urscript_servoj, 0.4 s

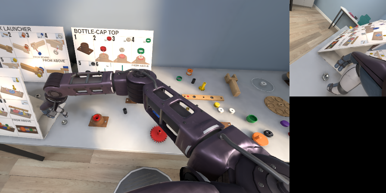R joints 78 -10 -87 69 73 -54 9, 463 264 72, -1 -1 -100, 32 95 -1, 42, tips 13 12 105, 20 67 106, 5 66 106, -8 34 55, -18 33 50. Torso joints 606. Base. Head -16 52. Camera 123 -20 520, 59 -17 -79, -28 -96 0
servoj([1.3666, -0.1731, -1.5245, 1.1957, 1.2701, -0.9404, 0.1525])
rq_move(123)
set_thumb([0.013, 0.012, 0.105])
set_index([0.020, 0.067, 0.106])
set_middle([0.005, 0.066, 0.106])
set_ring([-0.008, 0.034, 0.055])
set_little([-0.018, 0.033, 0.050])
set_torso([0.606])
set_base([0.000, 0.000, 0.0000])
set_head([-0.2806, 0.9072])

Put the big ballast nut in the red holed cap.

servoj([1.3236, -0.2351, -1.5412, 1.0814, 1.2574, -0.8922, 0.1010])
rq_move(124)
set_base([0.000, 0.000, 0.0003])
